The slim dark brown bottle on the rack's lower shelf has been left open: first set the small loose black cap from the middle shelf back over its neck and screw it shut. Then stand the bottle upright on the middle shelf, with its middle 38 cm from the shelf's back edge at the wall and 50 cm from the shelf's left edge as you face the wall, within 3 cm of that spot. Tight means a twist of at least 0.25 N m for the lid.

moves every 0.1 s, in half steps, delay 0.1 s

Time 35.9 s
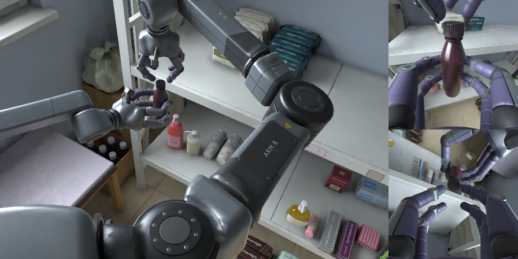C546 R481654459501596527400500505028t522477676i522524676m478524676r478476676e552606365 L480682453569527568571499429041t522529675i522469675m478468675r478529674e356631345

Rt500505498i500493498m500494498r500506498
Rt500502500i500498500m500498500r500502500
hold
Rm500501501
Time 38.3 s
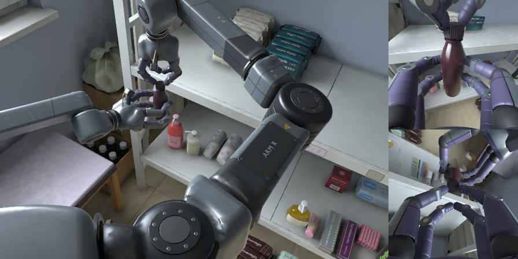C546 R480657459501596527400500505020t522481675i522520675m478508675r478492676e552607365 L480683453569527568571499429041t522529675i522470675m478469675r478530675e356631345

R501524498
R501526498
R501528498
R501530498
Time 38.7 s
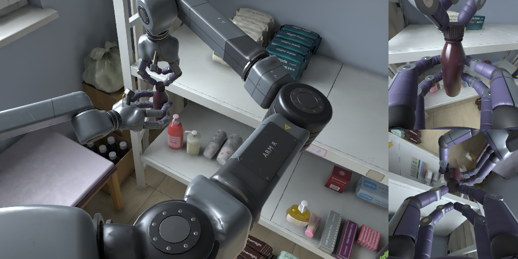C546 R480658459501596527400499505020t522481675i522520675m478508675r478492676e552607365 L480684453568527568571499429041t522529675i522470675m478469675r478530675e356631345

R501530498
hold
hold
R504528498501510498500
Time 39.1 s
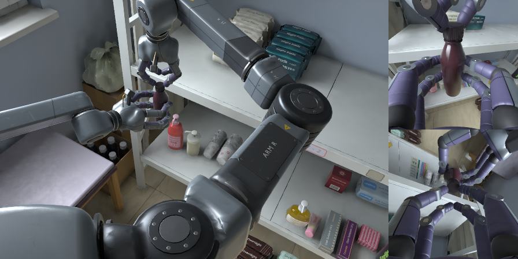C546 R480658459501596527400499505021t522481675i522521675m478508675r478492676e552607365 L480684453569527568571498429040t522529675i522470675m478469675r478530675e356631345

R504528498501520498500
R506528499502528497500
R508526499502532497500
R508526499502530497500
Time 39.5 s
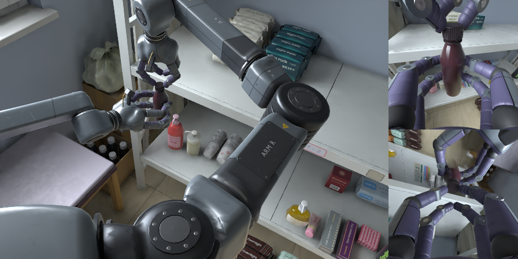C546 R481660458506596526403500524024t522479676i522523676m478508675r478492676e551607366 L480682453569526567570498429039t522529675i522470675m478469675r478530675e356631345

R504516498503526500500t500508498i500488497m500493497r500507497 Lt500481493i500529489r500469489
R501510498501518498500i500487496m500492496r500508496
R501510498t501509497i500485495m500491495r500509495
Rt501510497i500484495m500490495r500510495
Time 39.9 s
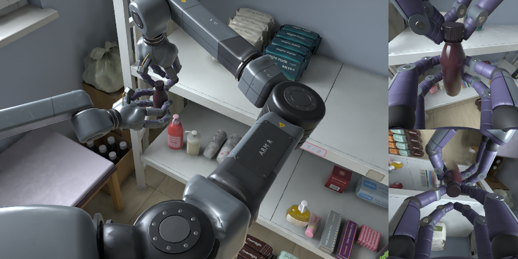C546 R481661458509596525407500536024t521479676i522522676m478508675r478493675e549608367 L480682453569527568570499429039t522529675i522470675m478469675r478530675e356631345

R503508500t501511496i500484495m500489495r500511495
Rt500509497i500487496m500491496r500509496
R502504501t500503499i500496499m500497499r500503499
R500500500t500499500i500501500m500501500r500499500
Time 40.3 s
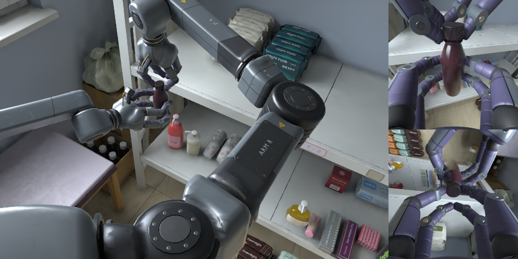C546 R481661458510596525407500536024t521479676i522523676m478508675r478493675e549608367 L480682453569527568570499429039t522529675i522470675m478469675r478530675e356631345

Rt500498500i500502500m500502500r500498500
R501502498503498500500t500496500i500503500m500503500r500497500
R500500500502490501500t500496500i500504500m500504500r500496500e505494496
R497496500500482500500t501491500i500511500m500518501r500481501
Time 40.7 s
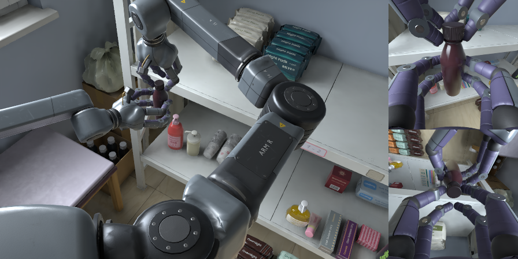C546 R481660458508596526405500531034t521474676i522527676m478512675r478488675e550607366 L480682453569526568571499429039t522528675i522470675m478469675r478530675e356631345

R496494499500478500500t501495500i500508500m500518501
R494496498500476500500i500503500r500486500
R496496499500474500500i500497500r500494500
R496496499500474500500i500496500
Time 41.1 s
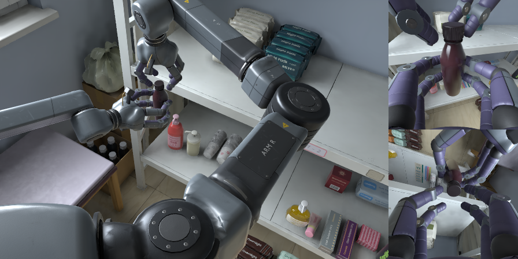C546 R480660458503596527401500512042t522470676i522531676m478529676r478472676e552607365 L480682453569526568571499429039t522528675i522470675m478469675r478530675e356631344

R496496499500476500500m500501500
R496494499500476500500r500499500
R497494500500478500500
R498496499500480500500
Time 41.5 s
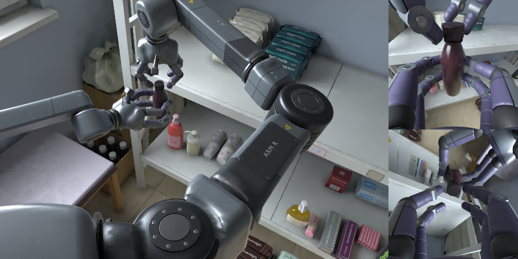C546 R479659458499596527400500495040t522470676i522530676m478529676r478471676e553607364 L480682453569526568571499429039t522528675i522470675m478469675r478530675e356631345

R498498499
hold
R498498499502500501500
hold
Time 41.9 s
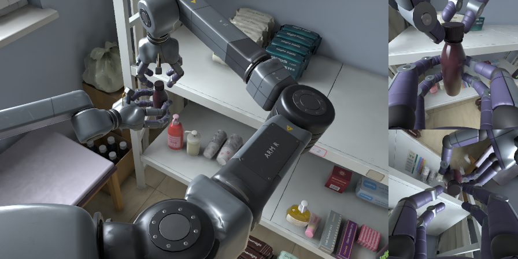C546 R479659458497596528400500491040t522470676i522530676m478529676r478471676e553607364 L480682453569527568571499429039t522528675i522470675m478469675r478530675e356631345

R500500500500500500500
hold
R498500499t500501500m500499500
R497498498t500504499i500495499m500494499r500505499 L498498499500500503500
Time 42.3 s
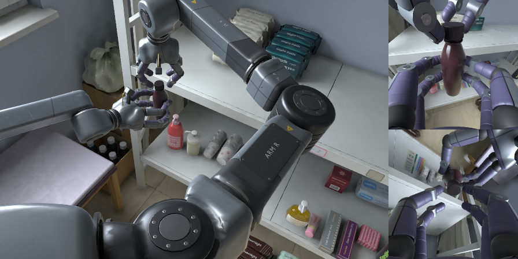C546 R479659458497596527400500491040t522470676i522530676m478529676r478471676e553607364 L480682453569527568571499429039t522528675i522470675m478469675r478530675e356631345

R498498496t500502500i500498500m500498500r500502500 L495498496498500506500
R498498496t500504499i500495499m500495499r500505499 L494498498498500506500
R498500499t500500501i500501500m500502500r500499500 L496498499498500506500
Rt500499500 L498498499
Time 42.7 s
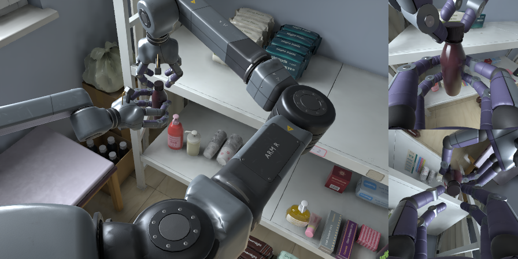C546 R478659458497596527400500492033t522474676i522526675m478525675r478474675e553607364 L479682453567530568571501429039t522528675i522470675m478469675r478530675e356627346

Ri500502501r500498501
hold
Rt500504500i500497500m500496500r500503500
Ri500495500r500505500 L498498499
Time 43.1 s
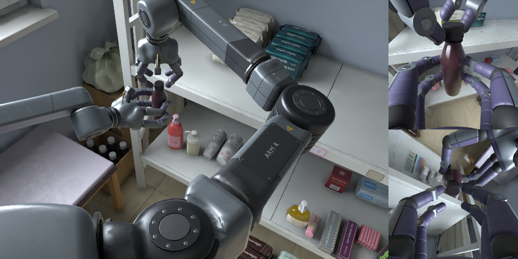C546 R478659458497596527400500491035t522473676i522527676m478527676r478473676e553607364 L479682453567531567571502429039t522528675i522470675m478469675r478530675e356627346

Rt500504500i500495500m500496500r500505500
Rt500505500i500495500m500496500r500505500
Ri500495500m500496500r500505500
Rt500499500i500500499m500496500r500505500
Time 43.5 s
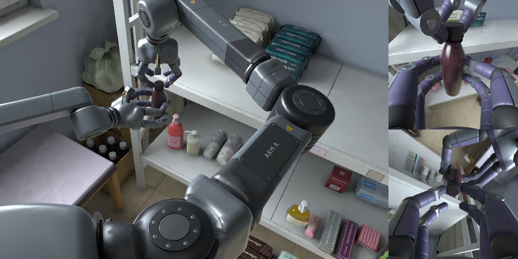C546 R478659458497596527400500491026t522478676i522523677m478521676r478479676e553607364 L478682453567531567571502429039t522528675i522470675m478469675r478530675e355627346

Rt500499500i500500499m500496500r500505500
Rm500496501r500505500
Rm500496500r500505500
Rm500495500r500505500
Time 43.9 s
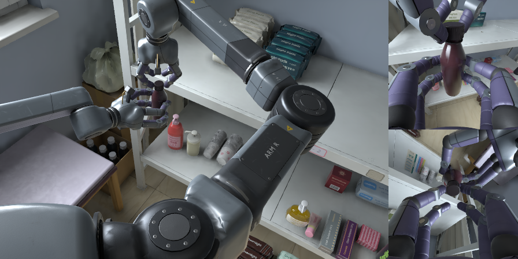C546 R478659458497596527400500491028t522477676i522524676m478516676r478486676e553607364 L479682453567531567571502429039t522528675i522470675m478469675r478530675e355626346

Rm500494500r500505500
Rm500495500r500505500
Rm500495500r500505500
Rm500494500r500505500
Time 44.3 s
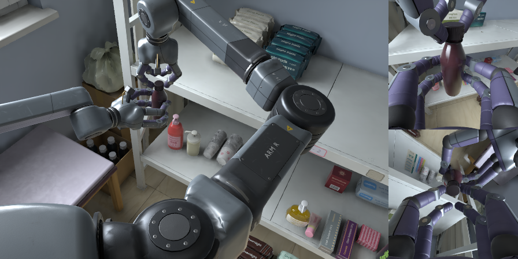C546 R478659458497596527400500491028t522477676i522524676m478511676r478491676e553607364 L479682453567531567571502429039t522528675i522470675m478469675r478530675e355626346

Rt500501500m500499500r500501500
Rt500510497i500487496m500488494r500512494
Rt500518493i500475491m500477487r500523487
Rt500523490i500468485m500470482r500531481
hold
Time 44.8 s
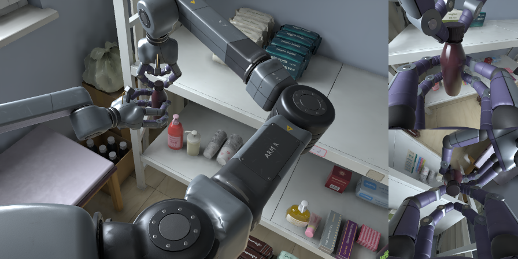C546 R478659458497596527400500491023t522479676i522522675m478507675r478494675e553607364 L479682453567531567571502429039t522528675i522470675m478469675r478530675e355627346

Rt500522490i500468485m500470483
hold
hold
hold
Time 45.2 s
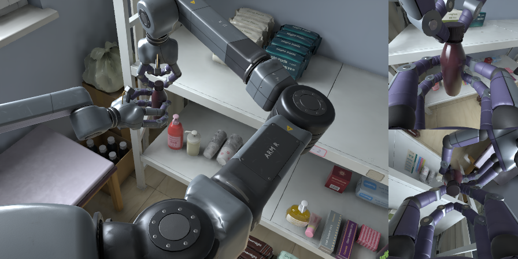C546 R478659458497596528400500491022t522480675i522521675m478507675r478494675e553607364 L479682453567531567571502429039t522528675i522470675m478469675r478530675e355626346

hold
R501496498
hold
Li501528490m501532488
hold
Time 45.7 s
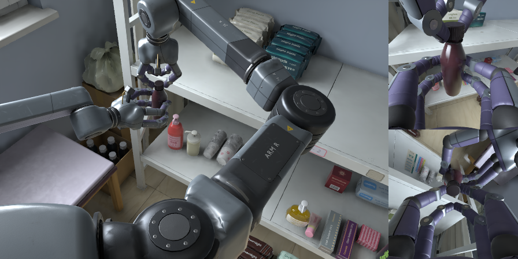C546 R478659458497596528400500491022t522480675i522521675m478507675r478494675e553607364 L479682453567531567571502429039t522529675i522470675m478469675r478530675e355626346

hold
R501498498500512500500
R503498500500524500500
R504498498500530500500
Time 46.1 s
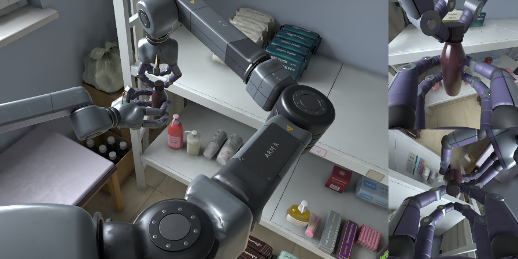C546 R479659458500596528400500503023t522480675i522521675m478507675r478494675e553607364 L479682453567531567570502429039t522528675i522470675m478469675r478530675e355626346

R504496498500532500500
R503496500500522500500
hold
hold
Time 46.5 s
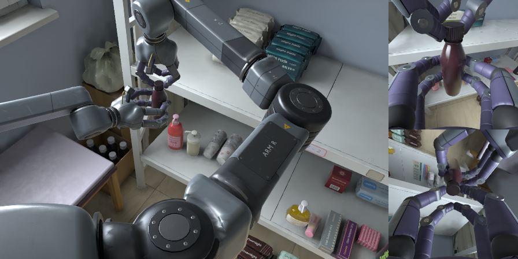C546 R479659458504596528401499515022t521480675i522521675m478507675r478494675e552607365 L479682453568531567570502429039t522528674i522470675m478469675r478530675e356625346

R500498497498504499500
R501498496498506499500
R501498496500512500500
R501498496500518500500
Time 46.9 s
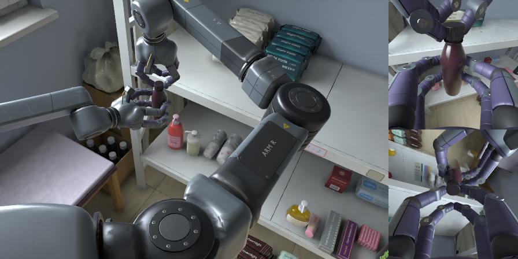C546 R480659457506596527402500521022t521480675i522521675m478507675r478494675e551607365 L479682452568531567570502429039t522528674i522470675m478469675r478530675e355626346

hold
hold
hold
R503498500
